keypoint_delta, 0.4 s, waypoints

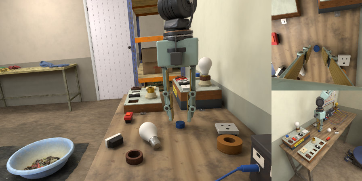R 127 243 603, 0 100 0, 95 0 -32, 45. Base. Camera 294, -2 25 97, 100 9 0

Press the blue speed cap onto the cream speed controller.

R499500502501500499501500499 B500500500
